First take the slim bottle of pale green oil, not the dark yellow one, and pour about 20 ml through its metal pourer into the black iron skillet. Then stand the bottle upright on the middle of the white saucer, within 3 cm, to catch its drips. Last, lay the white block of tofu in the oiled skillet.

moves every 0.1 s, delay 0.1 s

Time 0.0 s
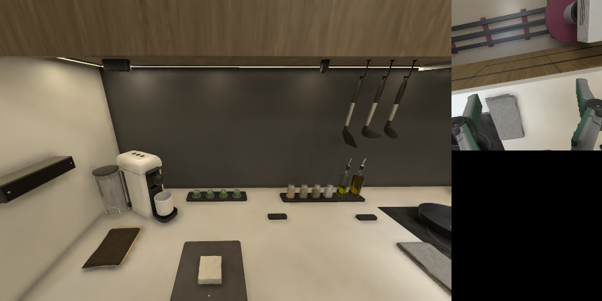C520 R658580268500600500400500500126e537498233 E500520

hold
B500497500
B500490500
B500479500
B501467500
B501457499
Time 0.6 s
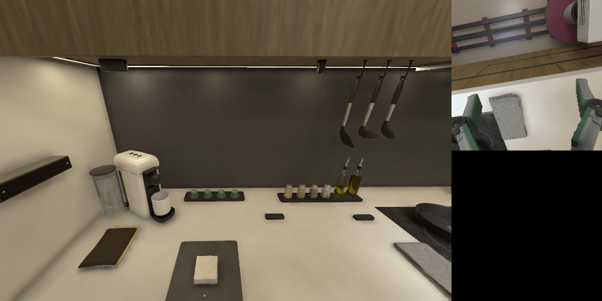C520 R658580268500600500400500500126e537498233 E500520

B500449499
B500442499
B501435499
B502431499
B502429499
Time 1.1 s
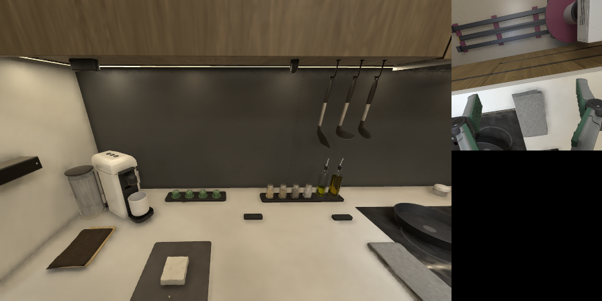C520 R658580268500600500400500500126e537498233 E500520

B501429500
B501429500
B501432499
B501437499
B501443499
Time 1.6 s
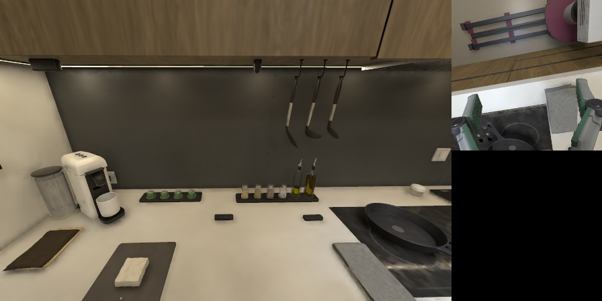C520 R658580268500600500400500500126e537498233 E500520

B501451500
B501460500
B501470500
B500480499
B500490499
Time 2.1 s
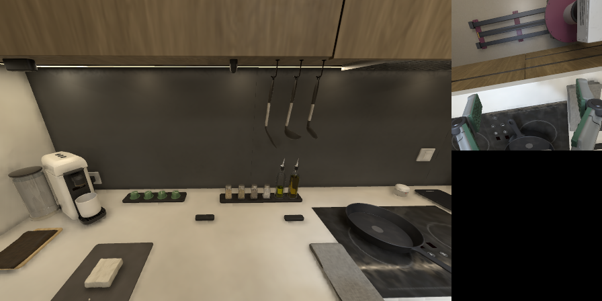C520 R658580268500600500400500500126e536498233 E500520

hold
hold
hold
hold
hold
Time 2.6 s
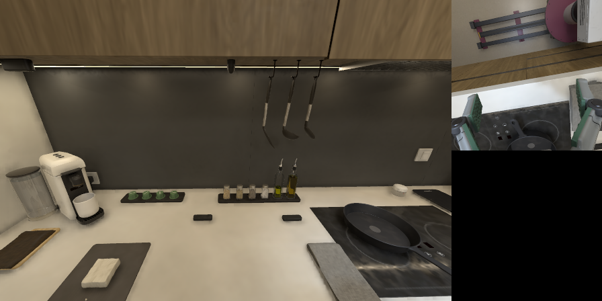C520 R658580268500600500400500500126e537498233 E500520

R502502508501504499500
R504504518502508498500
R508508533505515497500
R511511545507521496500
R513513558509528495500
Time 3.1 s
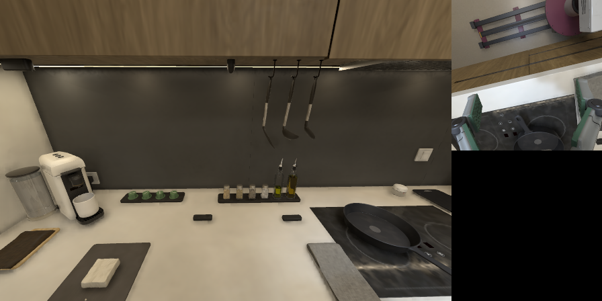C520 R660582275503600503401502512126e539498233 E500520

R514515569511532495500
R512516576513535495500
R509516579514536496500
R505516581516536498500
R501515581517536500500
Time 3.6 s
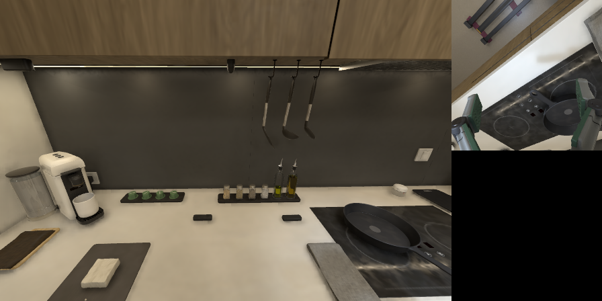C520 R664588303513598515416503554126e547497235 E500520

R497514582519536502500
R493513581519535503496
R488512581520534505500
R484511580521534507490
R479511580521533509500
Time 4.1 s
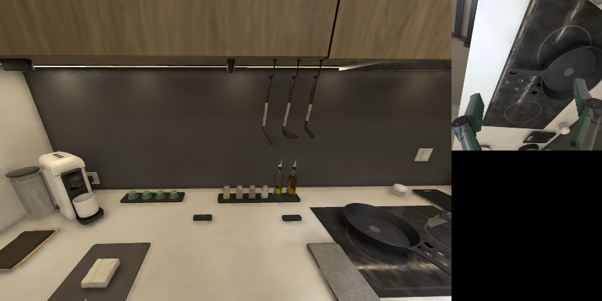C520 R662593334519593530449483585116e555497240 E500520

R476510579522532511493
R472510578522531513500
R469509576522531515491
R464508574522530517500
R461507572522530519488
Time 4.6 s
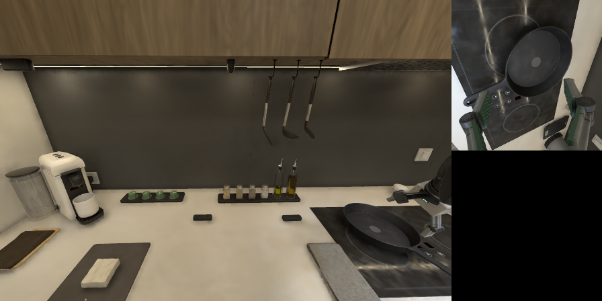C520 R651597363520586546493454589101e560498247 E500520

R458507570522529520500
R455507569521528522488
R451506567521527524500
R448506565520526526490
R445505562520525527500
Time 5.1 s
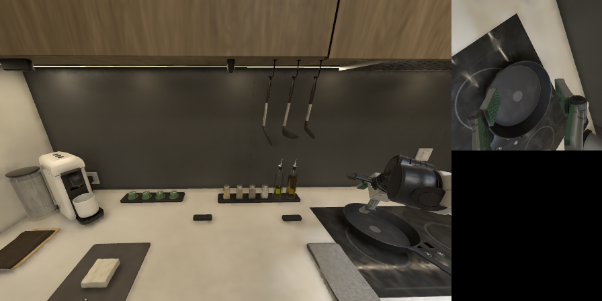C520 R634600389517577561539437568076e562499255 E500520

R443505559519524529493
R440504556519523530500
R437504554518522532496
R434504551517521534500
R433503548516520535500
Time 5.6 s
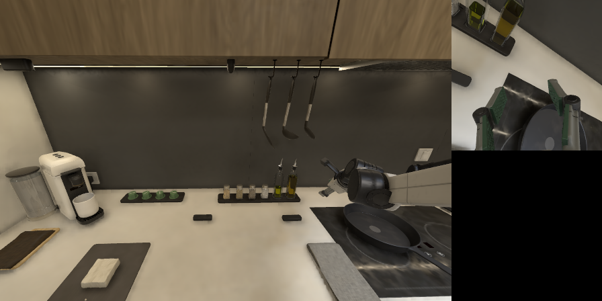C520 R614601409511567573575446538065e563500262 E500520

R432503544515519536500
R432503540514518535500
R437503535513515533500
R445502529511513529500
R458501522508509523500
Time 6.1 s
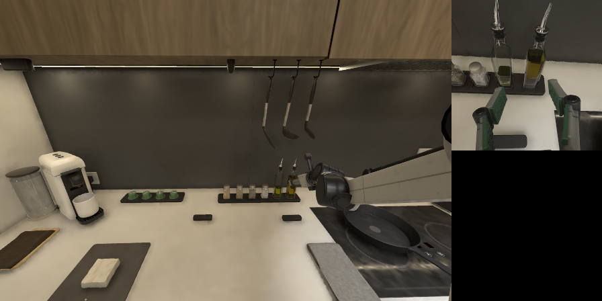C520 R589602425502556583598481510065e561503271 E500520

R469501516506507517500
R481501510
hold
hold
R499500500500500501500
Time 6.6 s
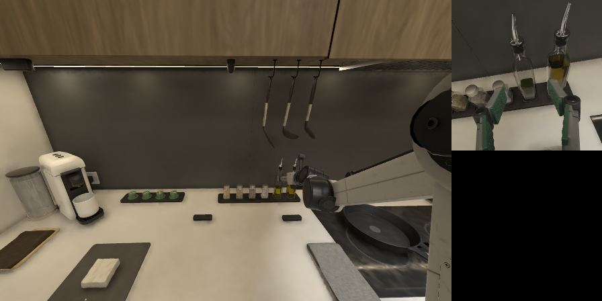C520 R579603430499550586600499501065e559504275 E500520

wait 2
R499508508
R498517516
R497528527
R496535534
R496534537
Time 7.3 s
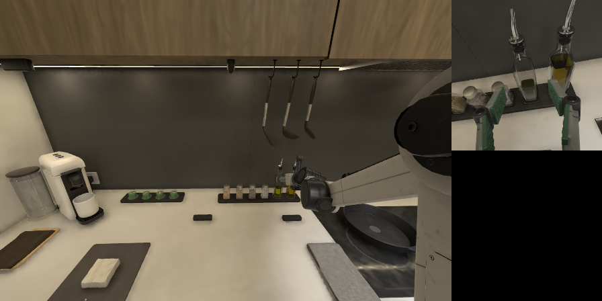C520 R578607433499550586600500501065e560506280 E500520

R497531539
R498524537
R499519535
R500515532
R500512528501501500500
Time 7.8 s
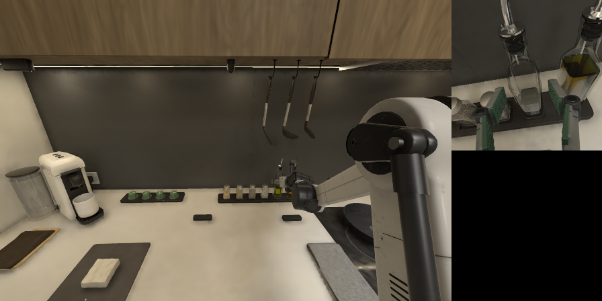C520 R577618448499550586600500501065e561514296 E500520

R500508520
hold
R500501504500500500500
hold
R500500500500500500460
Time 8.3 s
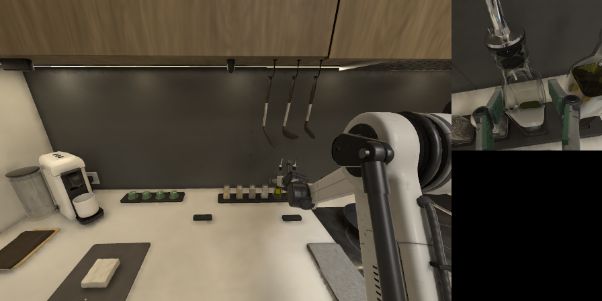C520 R577621455500550587600500500065e562519303 E500520

R500500500500500500460
R500500500500500500460
R500500500500500500460
R500500500500500500460
R500500500500500500490
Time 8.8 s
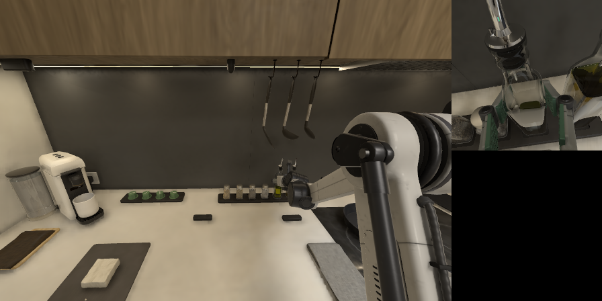C520 R577621455500550587600500501044e562519303 E500520

R500500500500500500490
R500500500500500500490
hold
hold
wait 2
R500490500
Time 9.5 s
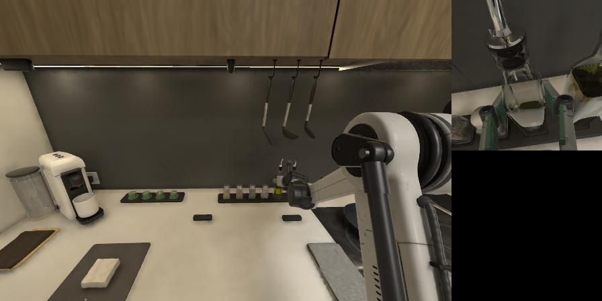C520 R577621455500550587600500501043e562519303 E500520

R500480499
R500467491
R500461480
R500463463
R500468448
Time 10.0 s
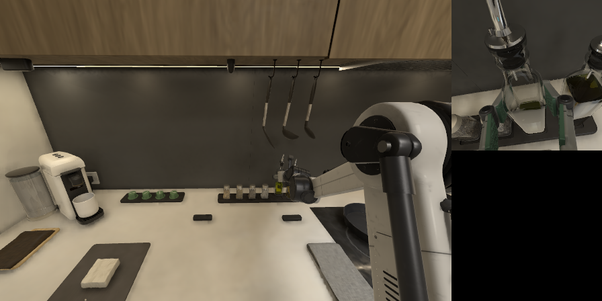C520 R577612452500550586600500501043e561515297 E500520

R500475436
R501478431
R501481432
R501482436
R500486446
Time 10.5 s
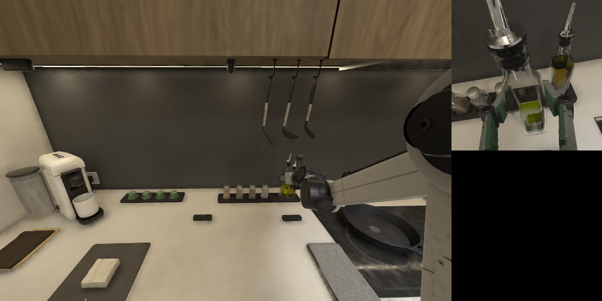C520 R578602429500550587600500500043e559504276 E500520

R500489458
R500493474
R500496486
hold
hold
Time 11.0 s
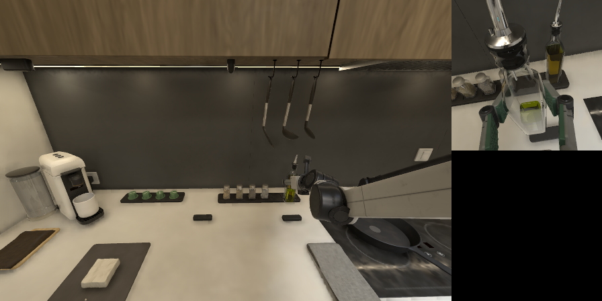C520 R577599415500550587600500501043e556500261 E500520

hold
hold
hold
B500496500
B500487500
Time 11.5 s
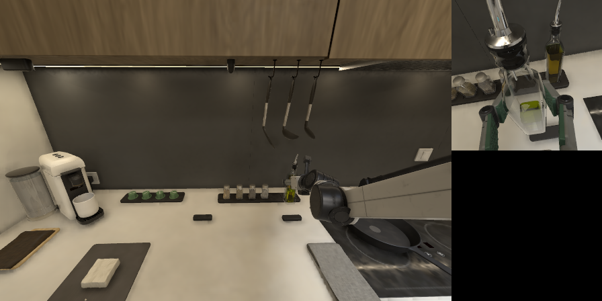C520 R577599415500550587600500501043e556500261 E500520

B501476500
B501466500
B501457500
R501499499 B501450500
B501443500
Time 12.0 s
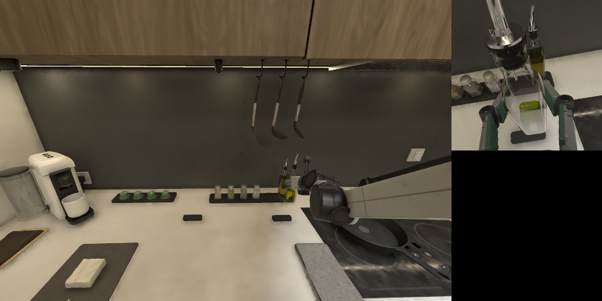C520 R578599415500550587600500500043e554500261 E500520

B501437500
B502432500
B502428499
B501427499
B501427500
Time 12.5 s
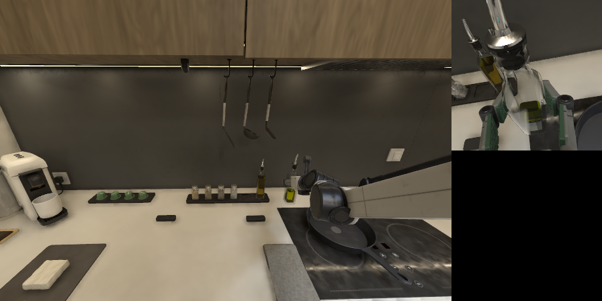C520 R578599415500550587600500500043e553500261 E500520

B502428500
B502430500
B501434500
B501439500
B502446500
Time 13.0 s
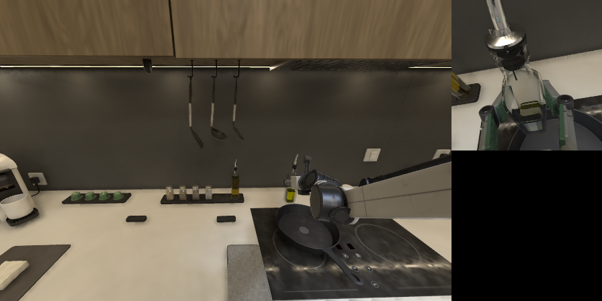C520 R578599415499550587600500501043e553500261 E500520

B501454500
B501462500
B501471500
B500481500
B500491500
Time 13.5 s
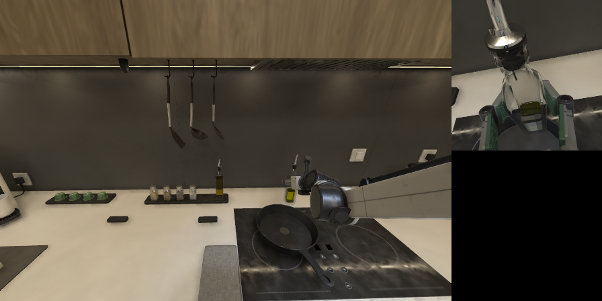C520 R577599415499550587600500501043e556500261 E500520

hold
hold
hold
hold
hold
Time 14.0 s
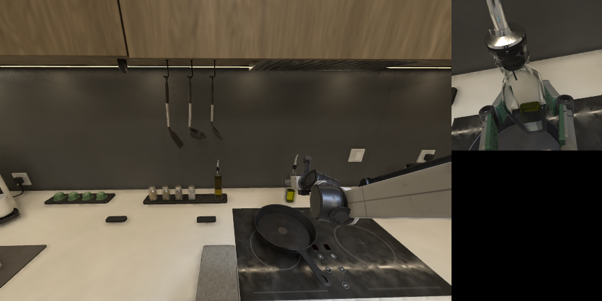C520 R578599415500550587600500500043e556500261 E500520

hold
hold
hold
E494503
E473514
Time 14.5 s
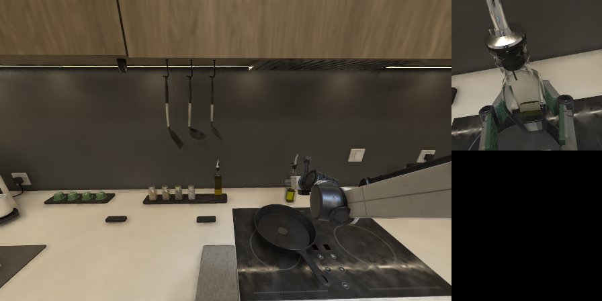C520 R577599415500550587600500501043e556500261 E500520

E443530
E414545
E403551
E414545
E444529
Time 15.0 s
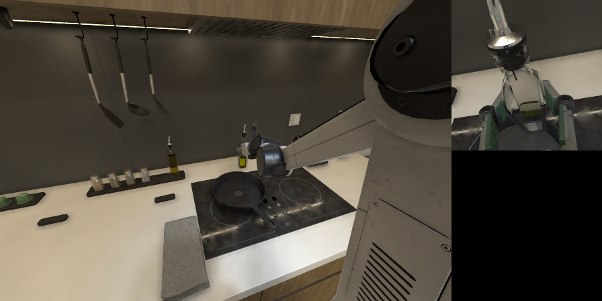C530 R511595431471550582594500533043e541495278 E481530

hold
hold
hold
hold
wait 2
R501500501502498498500
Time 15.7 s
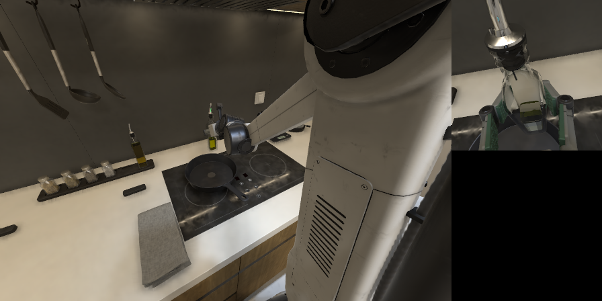C534 R481593431460550577589500547043e533494284 E473534

R502501503505495495500
R503503505508491492500
R504505507511487489500
R504506508512485487500
R505506509513483485500
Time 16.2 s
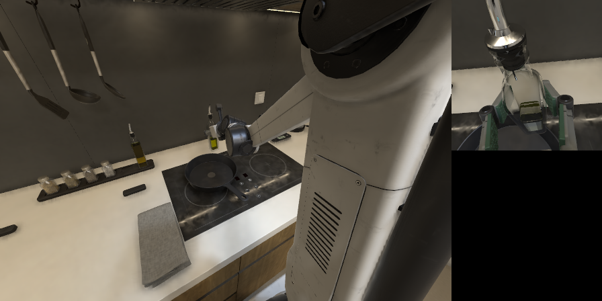C534 R482594432457547577585491553043e533494286 E473534

R505507509514483485500
R505507509514483485500
R505507510515483485500
R505507510515483485500
R505507509515483485500
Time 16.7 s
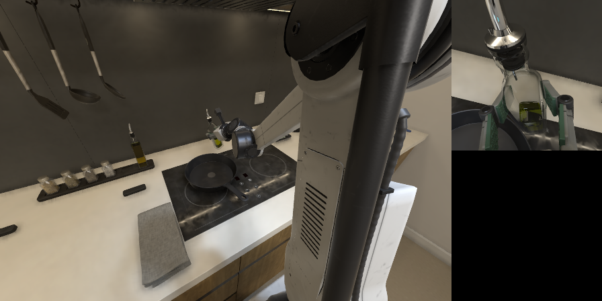C534 R484597435449543575567465565043e534496294 E473534

R505507510515483485500
R505507510515483484500
R505506510515484484500
R505506512516486483500
R504505513517487484500
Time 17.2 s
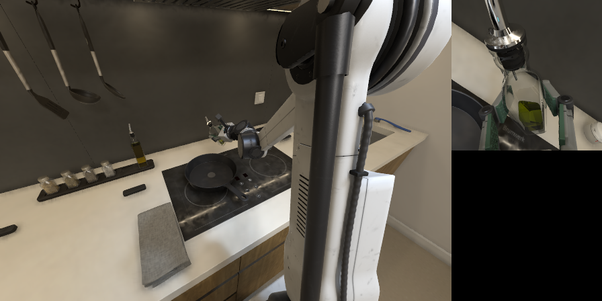C534 R485600439441539571542440568043e534499302 E473534

R503504515518489484500
R502504517519490484500
R502503517520491483500
R502503517520491483500
R502503517520491483500
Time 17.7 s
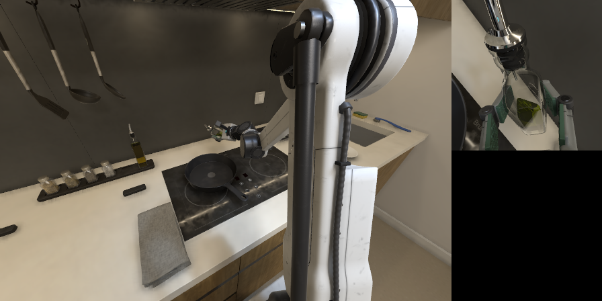C534 R486601445438535570517419556043e535502309 E473534

R502503517519491484500
R500503516519491484500
R499503514520491484500
R497502511520492483500
R495501508521493483500
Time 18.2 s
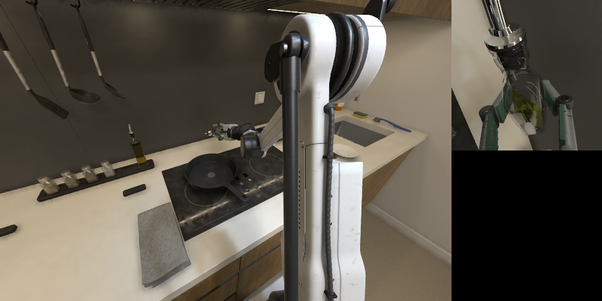C534 R487603451437530571493406534043e535505315 E473534

R493500505520493483500
R492499502521494484500
R491499501521494484500
R491499501521494484500
R490499501520494483500
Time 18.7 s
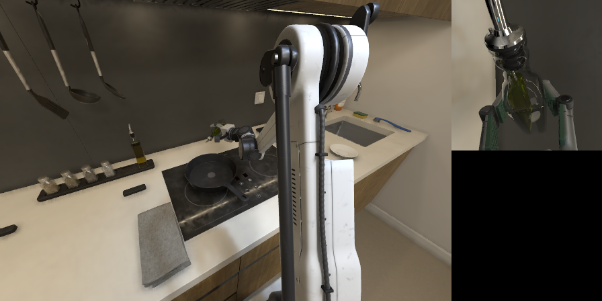C534 R484603453436524573468405503043e533508319 E473534

R491499501520494483500
R490498499520494483500
R488497497521494483500
R486496494521495484500
R484494490521496484500
